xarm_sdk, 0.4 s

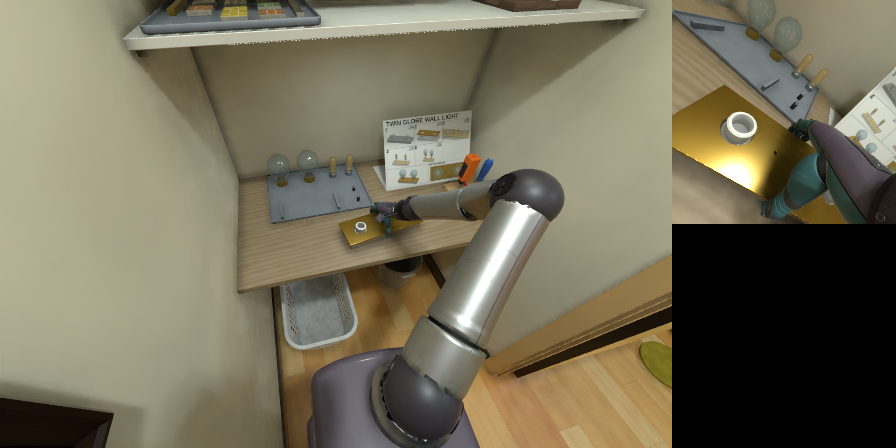R 629 -130 876, 5 4 -100, 97 23 5, 96, tips 15 -7 123, 21 116 117, 4 116 119, -13 116 116, -28 110 99. Base. Camera 21 140 1614, 65 -10 -75, -15 -99 0
arm.set_servo_cartesian([629.3, -129.9, 876.0, 176.9, -1.5, 103.3])
arm.set_gripper_position(850)
arm.move_thumb(14.6, -6.9, 123.0)
arm.move_index(20.7, 116.5, 117.4)
arm.move_middle(3.8, 116.2, 119.3)
arm.move_ring(-12.6, 116.4, 115.8)
arm.move_little(-28.2, 109.7, 98.6)
base.move(0.0, 0.0, 0.0)

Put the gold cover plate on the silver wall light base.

arm.set_servo_cartesian([629.3, -130.6, 866.6, 176.8, -1.4, 103.2])
arm.set_gripper_position(823)
arm.move_thumb(13.9, 20.4, 124.9)
arm.move_index(20.1, 107.5, 120.5)
arm.move_middle(5.0, 106.5, 121.6)
arm.move_ring(-12.5, 109.5, 118.6)
arm.move_little(-28.0, 109.8, 99.0)
